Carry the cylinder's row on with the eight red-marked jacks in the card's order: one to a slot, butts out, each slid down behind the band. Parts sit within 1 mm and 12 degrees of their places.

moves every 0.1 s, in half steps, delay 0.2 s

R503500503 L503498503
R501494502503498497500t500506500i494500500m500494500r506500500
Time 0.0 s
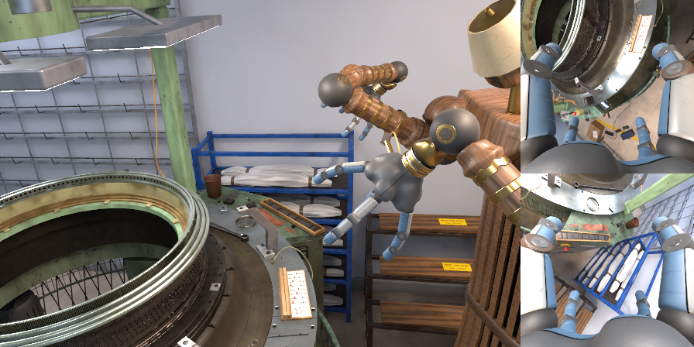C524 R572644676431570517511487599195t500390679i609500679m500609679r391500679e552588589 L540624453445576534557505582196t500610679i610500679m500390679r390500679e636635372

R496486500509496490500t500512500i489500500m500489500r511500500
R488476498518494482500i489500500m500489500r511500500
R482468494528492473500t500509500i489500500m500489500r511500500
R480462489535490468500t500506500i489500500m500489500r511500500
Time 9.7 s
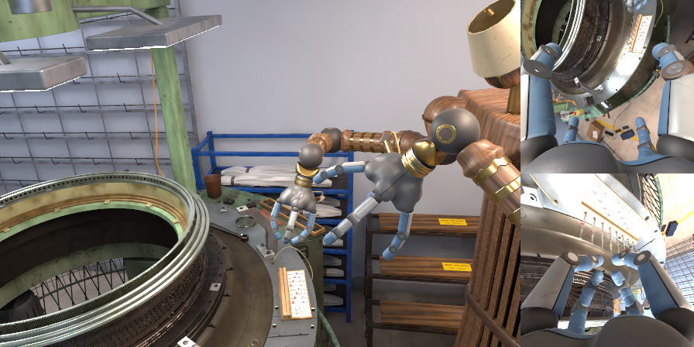C524 R504700552467590472494468405026t500478679i523500679m500523679r477500679e559660667 L540624453445576534557504582196t500610679i610500679m500390679r390500679e636636372

R492506523498462501500t500508497i489500495m500489495r511500495
R492508523498464501500t500512494i483500490m500483490r517500490
R494510522498464501500t500498501i502500501m500502501r498500501
R493510520498462501500t500502499i496500498m500496498r504500498
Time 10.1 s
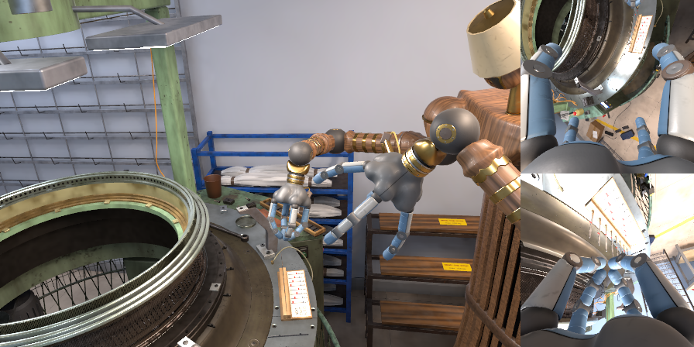C524 R502702557476590462522467408010t500484676i514500675m500514675r486500675e565664673 L540624453445576534557504582196t500610679i610500679m500390679r390500679e636636372

R493510520498462501500t500493504i509501506m500509506r491500506e505512502
R493512520499464503500t500498501i503500502m500503502r497500502
R493512520499464503500t500503499i496500498m500496498r504500498
R492512518498464501500t500498502i504500502m500504502r496500502
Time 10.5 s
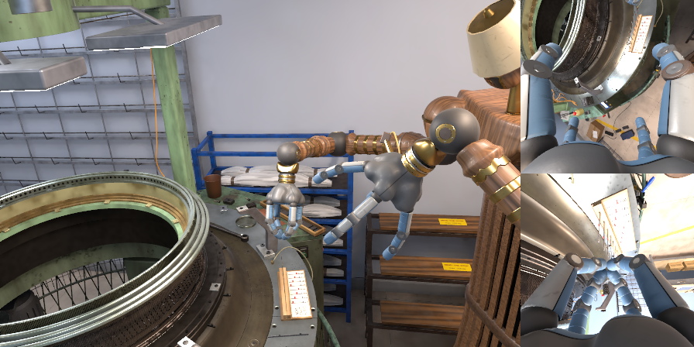C524 R501704561488589456547466419011t500484677i514500676m500515676r486500676e567668675 L540624453445576534557505582196t500610679i610500679m500390679r390500679e636636372

R493512516498468501500t500497502
R495510513500474500500
R496506510501480502500
R500502506
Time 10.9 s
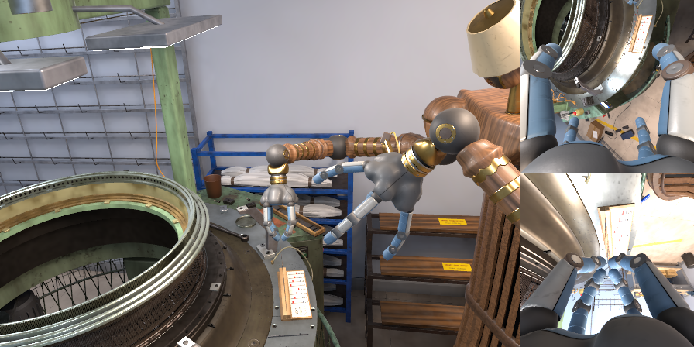C524 R499707564499588453567465434017t500482678i518500678m500518678r482500678e567671674 L540624453445576534557505582196t500610679i610500679m500390679r390500679e636636372

R503500503500498500500
hold
hold
R502514495e495502493
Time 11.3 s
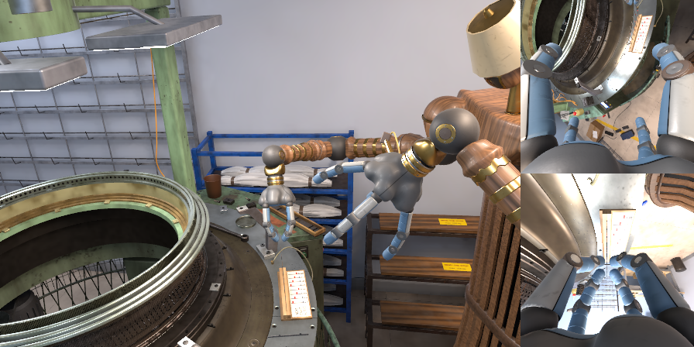C524 R499708565502588453571466439020t500481679i519500679m500520679r481500679e567672673 L540624453445576534557505582196t500610679i610500679m500390679r390500679e636635372

R503534486e496514491
R504550483e497526486
R505560485e499532487
R502556490
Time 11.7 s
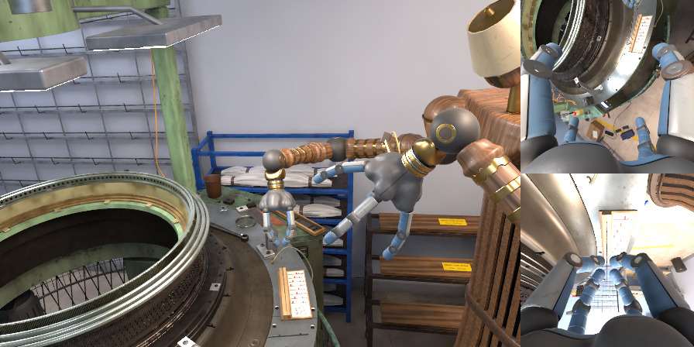C524 R499713563502588453571466439020t500481679i519500679m500520679r481500679e566673672 L540624453445576534557505582196t500610679i610500679m500390679r390500679e636635372

R502546495t500503500i498500500m500498500r502500500
R504530498t500505500i496500500m500495500r504500500
R504516500i495500500
Rt500505500i495500500m500495500r505500500
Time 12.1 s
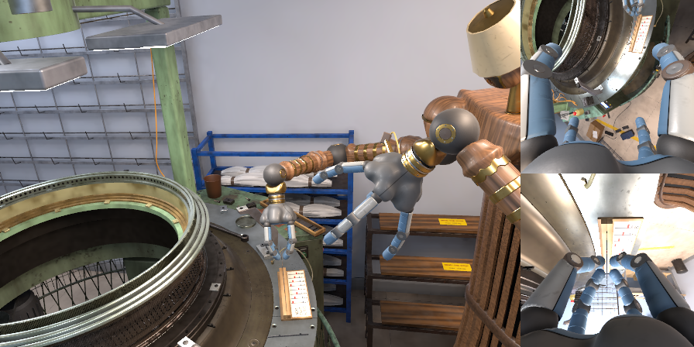C524 R499725561502588453571466439018t500482679i519500679m500519679r481500679e567680670 L540624453445576534557504582196t500610679i610500679m500390679r390500679e636635372

R503500501t500505500i495500500m500495500r505500500
Rt500505500i495500500m500495500r505500500
Rt500505500i495500500m500494500r505500500
Rt500506499i494500499m500499499r501500499
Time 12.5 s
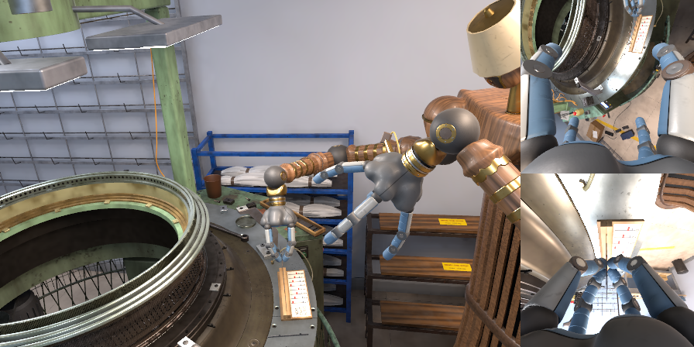C524 R499727561502588453571466439006t500488679i514500679m500514679r486500679e568681670 L540624453445576534557505582196t500610679i610500679m500390679r390500679e636635372

Rt500504499m500497499r503500499
Rt500504497i493500496m500493496r507500496
R503490501
R503478501t500505497i493499496m500491496r508500496
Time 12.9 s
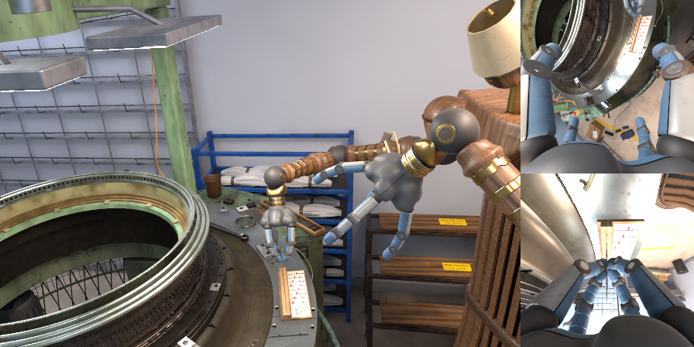C524 R499727561502588453571466439004t500490680i512501681m500513680r486500680e568681670 L540624453445576534557504582196t500610679i610500679m500390679r390500679e636635372

R503464501
R503452501e486470497
R503446501e487464501
R503446501500502500500
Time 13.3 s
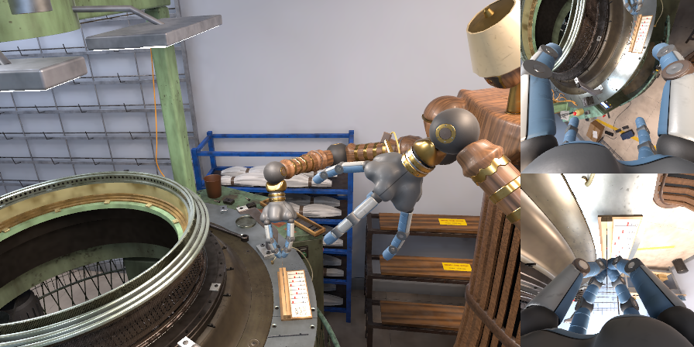C524 R499721561502588453571466438002t500490680i512500680m500511680r488500679e567679670 L540624453445576534557505582196t500610679i610500679m500390679r390500679e636635372

R504458500494510502500i493500496m500493496
R504472498492520506500
R501478497490528506500
R498478496488532507500i494501497r507501497
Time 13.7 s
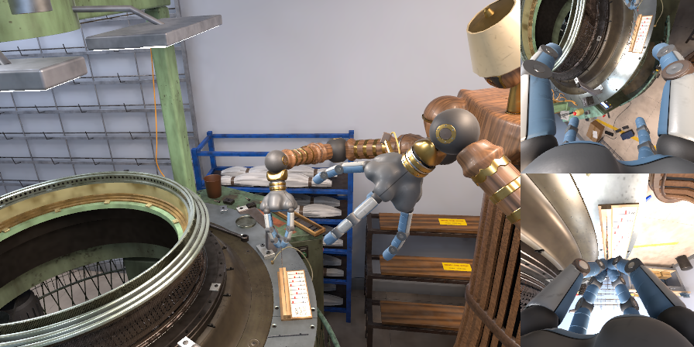C524 R499711561498587451568465435002t500490680i512500680m500511680r488500679e567674672 L540625453445576534557504582196t500610679i610500679m500390679r390500679e636635372

R496480491487532510500t500504498m499493497e521516515
R492484486487532510500e517516510
R489486483489532509500t500504497
R486486482489532509500m499493496
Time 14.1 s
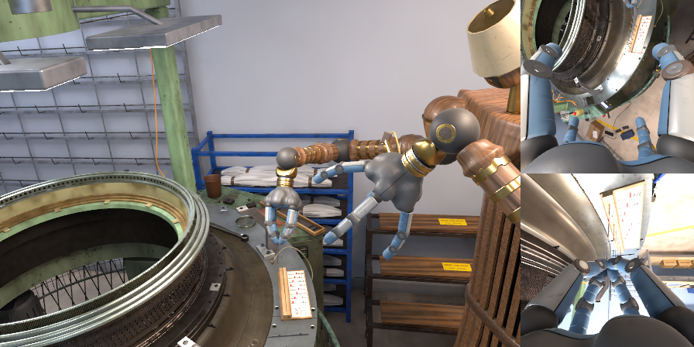C524 R497706559480582446553463424002t500490680i512501680m500512680r488500680e572677676 L540624453445576534557505582196t500610679i610500679m500390679r390500679e636635372

R485488478489532511500
R483490475489532511500
R482490473491532510500r506501496
R480492473491534510500t500504498
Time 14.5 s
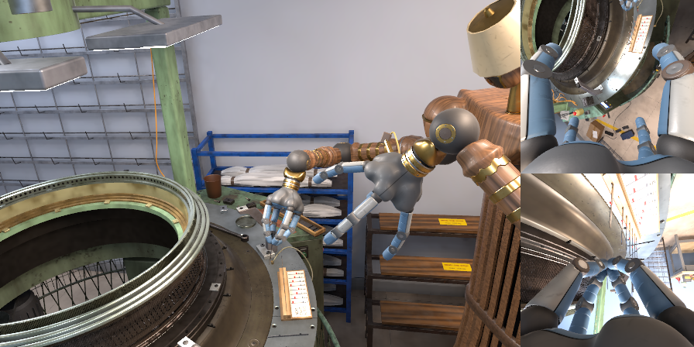C524 R493704554462576447536459416002t500490679i512501680m500512680r488500680e574681676 L540624453445576534557504582196t500610679i610500679m500390679r390500679e636635372

R480494472491534510500r506501497e477522466
R480496472493534509500m499494496r506501497e473520461
R479498470492534508500e469522452
R479500470492534508500
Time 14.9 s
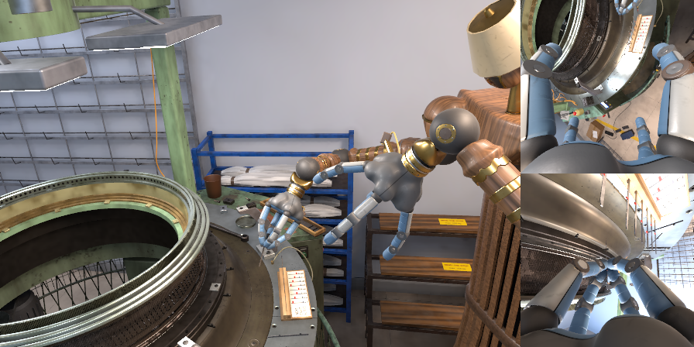C524 R487702548444569454517455412002t500489679i512501680m500511680r487500680e570686671 L540624453445576534557505582196t500610679i610500679m500390679r390500679e636635372

R480500472494534507500i495500497
R480500473496534506500
R480502473496536506500
R481504475496536506500
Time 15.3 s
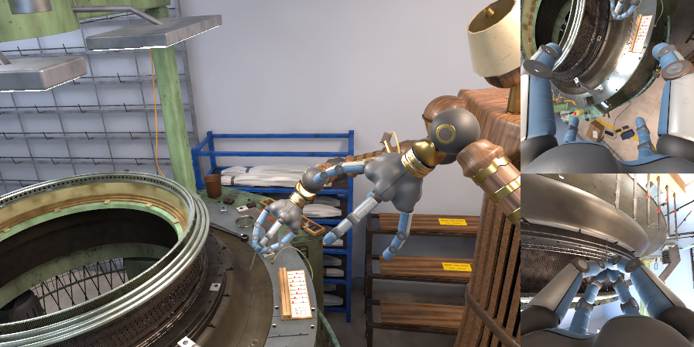C524 R481702542431564467496451413003t500490679i512501680m500512679r487500680e564691660 L540624453445576534557505582196t500610679i610500679m500390679r390500679e636635372

R486504477493536505500
R491504482493536505500e468508433
R492502486495534504500m499494497
R494502490494530502500i495501497
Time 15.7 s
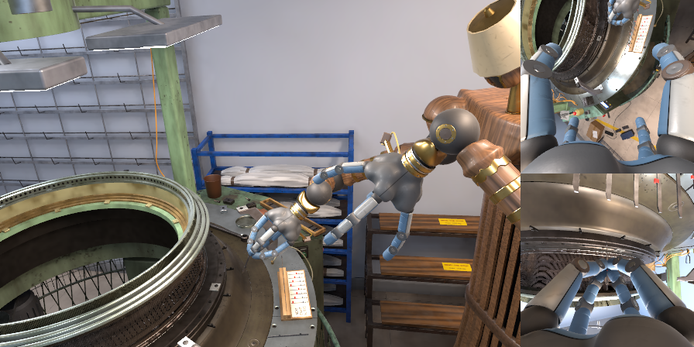C524 R477703537422561484475446419003t500490679i512501680m500512679r487500680e557695645 L540625453445576534557504582196t500610679i610500679m500390679r390500679e636635372

R498502494496526502500t500503498
R501502497498520501500
R503500501498510501500r506501497
hold
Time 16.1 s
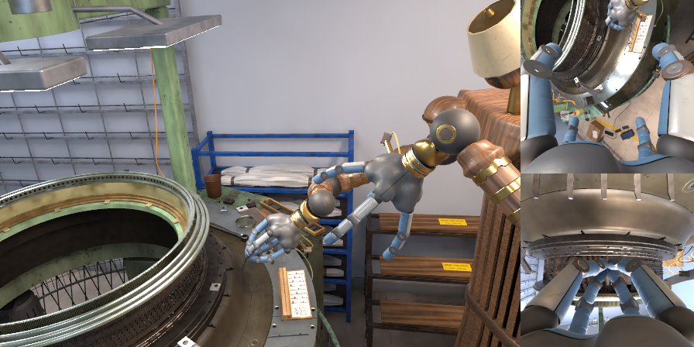C524 R475703535419559499459443428003t500490679i512501679m500512679r487500680e552696633 L540625452445576534557504582196t500610679i610500679m500390679r390500679e636635372

hold
hold
hold
R481486501
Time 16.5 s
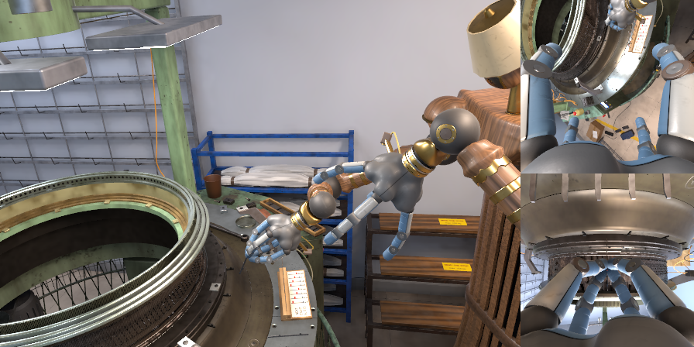C524 R475703535419559501457443430003t500490679i512501679m500512679r488500680e551696631 L540624453445576534557504582196t500610679i610500679m500390679r390500679e636635372

R458472502498500501500
R438462506i495500497m498494497e482468494
R427458506496498502500e480460493
R427460506
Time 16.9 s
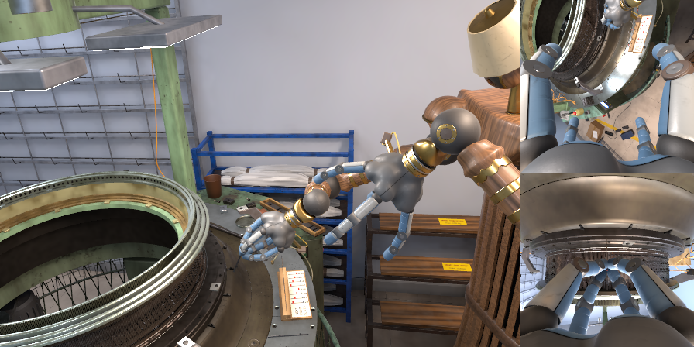C524 R469700534419559501457442430003t500489679i512501679m500512679r488500680e550694630 L540624452445576534557504582196t500610679i610500679m500390679r390500679e636635372

R436466507496498500500t500503498
R452474505
R467482505
R484490504
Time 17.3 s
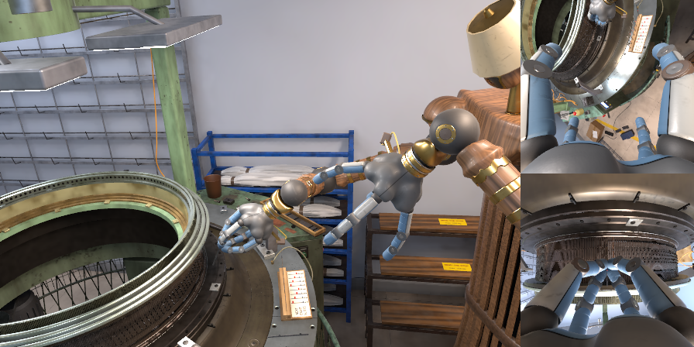C524 R453692535419559499458441431003t500489679i512501679m500512680r487500680e546687628 L540625453445576534557504582196t500610679i610500679m500390679r390500679e636635372

hold
hold
hold
Rr505502497
hold
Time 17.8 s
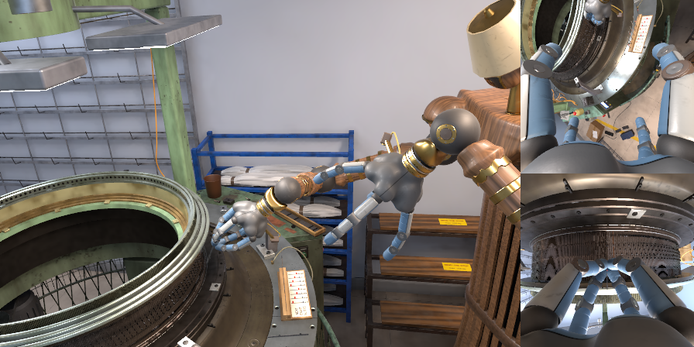C524 R450691535419559498458441431003t500489679i512501679m500512679r487500680e545685627 L540624453445576534557504582196t500610679i610500679m500390679r390500679e637635372

R499504503501500502500
R494510500503502501500
R493514499504502500500
R493512499505502502500
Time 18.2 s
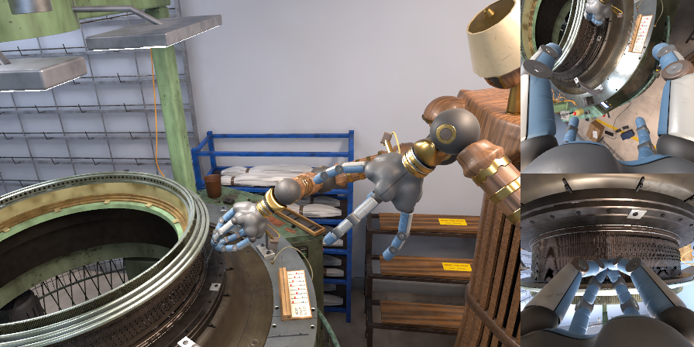C524 R449692535419558499458441431003t500489679i512501679m500512679r487500679e545685627 L540624453445576534557504582196t500610679i610500679m500390679r390500679e636635372

R492510501i496501498m499494497
R489504505498498501500r506501497
R488500507495496504500e503502507
R492498506492496508500e506508508
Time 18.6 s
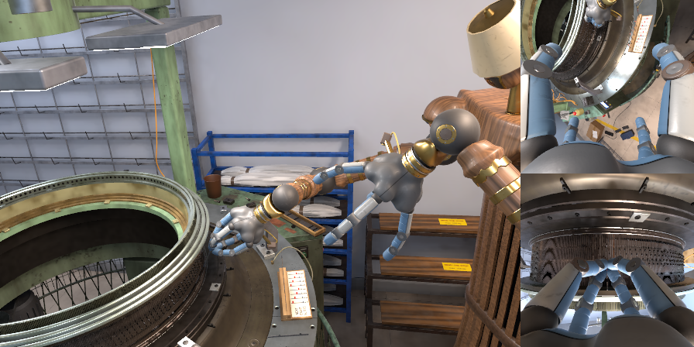C524 R446694534418558501458442430003t500490679i512501679m500512680r487500679e544685625 L540625452445576534557504582196t500610679i610500679m500390679r390500679e636635372

R495498504495498509500e506512504
R498498501502500510500
R498496501506502510500
R498498501507504512500
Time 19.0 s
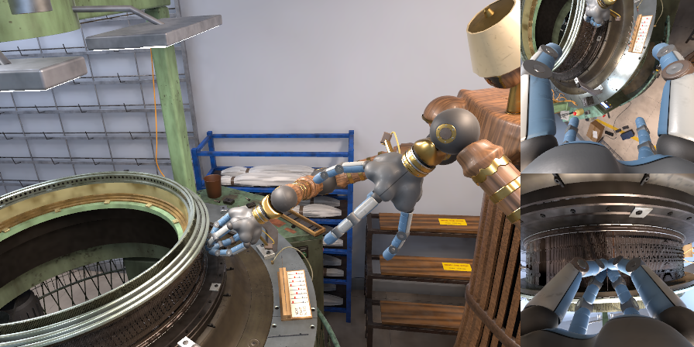C524 R444694535416554498462438431003t500490679i512501679m500512680r487500679e546687627 L540624453445576534557505582196t500610679i610500679m500390679r390500679e636635372

R496498502507502512500
R499498503508502510500
R498498505504502509500
R495502504496498510500
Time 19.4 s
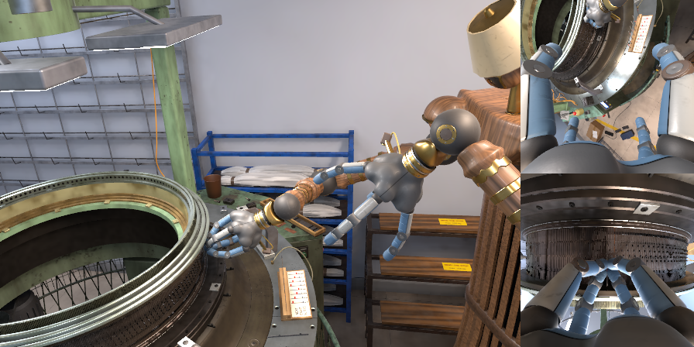C524 R443694534411546502466439428003t500490679i512501679m500512680r487500679e546688626 L540625452445576534557504582196t500610679i610500679m500390679r390500679e637635372

R495502504493496509500
hold
hold
hold
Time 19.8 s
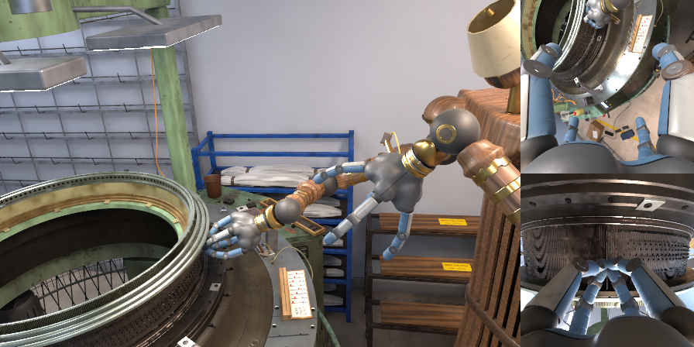C524 R441694535409541501471436429003t500490679i512501679m500512680r487500679e547690627 L540624453445576534557504582196t500610679i610500679m500390679r390500679e636635372

R497502503499500503500
R493506503500498506500e501502502
R491510504499498507500e503504501
R492512506499500507500
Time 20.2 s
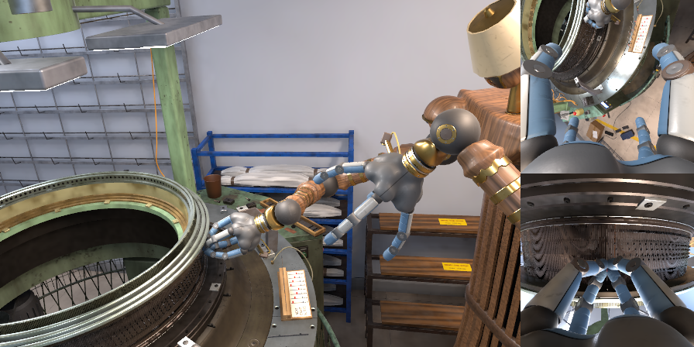C524 R441695534408539500472435429003t500490679i512501679m500512680r487500679e547690627 L540625452445576534557504582196t500610679i610500679m500390679r390500679e637635372

R493512505500500504500
R496508502t500504498i494500497m499492496r507501497
R498504501501500502500t500501498i497500497m499496497r504501497
Rt500494500i504500499m499503499r497501499
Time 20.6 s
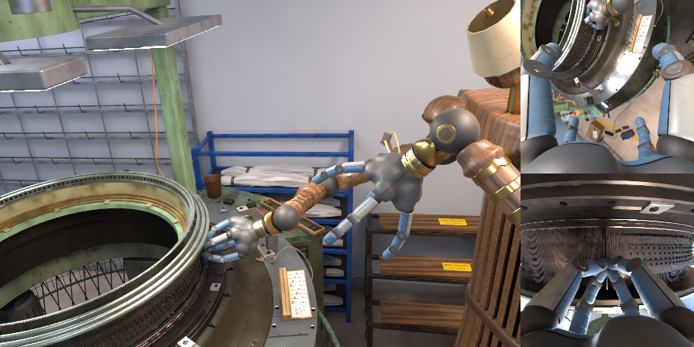C524 R438697535407535500475434429003t500490679i512501679m500512680r487500679e548692628 L540625453445576534557504582196t500610679i610500679m500390679r390500679e637635372

R503500503t500490500i509500500m500508499r493501499
Rm500509500r492501500
hold
Rm500504501r497500501
